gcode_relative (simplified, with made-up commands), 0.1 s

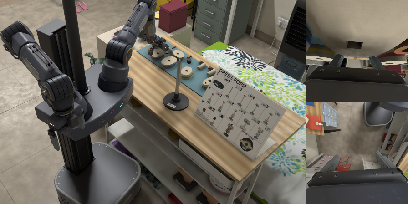R 322 -398 433, 0 0 -100, 0 100 0, 110. L -2 787 25, 15 68 -72, -98 22 0, 74. Base. Camera 980 -887 1320, -40 62 -68, 83 56 3

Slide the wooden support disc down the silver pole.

T2 G91 G1 X0.0 Y0.0 Z0.0 A0.0 B0.0 C0.0 S53.1
